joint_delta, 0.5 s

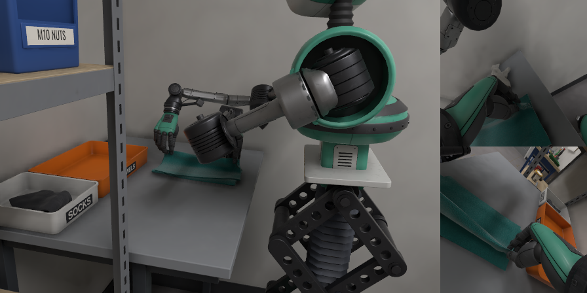R joints 51 35 -37 64 80 -88 -78, 541 -246 62, 0 -9 -100, -1 100 -9, 1, tips 15 36 125, 21 51 126, 3 53 125, -13 47 122, -27 49 110. L joints 63 3 -90 94 54 -48 8, 295 -245 61, 1 -9 -100, -8 99 -9, 0, tips 12 -39 125, 22 -51 126, 1 -52 127, -13 -47 121, -28 -49 110. Torso joints 306. Base. Camera 106 942 470, 20 -94 -29, -97 -22 5

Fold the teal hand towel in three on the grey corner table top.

R531462513572523475612499t505539480i498479490m502490495r500501500 L573621553670584381520500t508460479i497521490m504515493r500500500 B500500500
